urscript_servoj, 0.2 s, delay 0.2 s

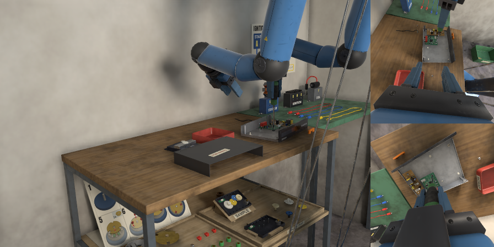R joints -2 6 100 0 -106 -170, 472 -200 165, 0 0 -100, 13 99 0, 30. L joints -4 9 92 45 -95 101, 490 30 206, 0 -71 -71, -100 0 0, 50. Torso joints 807. Base. Camera -465 1035 427, 76 -61 -24, -63 -77 -4
servoj([-0.0400, 0.1120, 1.7447, -0.0018, -1.8563, -2.9692]) # right
rq_move(174) # right
servoj([-0.0699, 0.1557, 1.6135, 0.7854, -1.6620, 1.7599]) # left
rq_move(119) # left
set_torso([0.807])
set_base([0.000, 0.000, 0.0000])

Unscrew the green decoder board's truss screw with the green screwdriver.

servoj([-0.0409, 0.1134, 1.7596, -0.0021, -1.8722, -2.9363]) # right
rq_move(254) # right
servoj([-0.0697, 0.1551, 1.6150, 0.7856, -1.6625, 1.7602]) # left
set_base([0.000, 0.000, -0.0003])
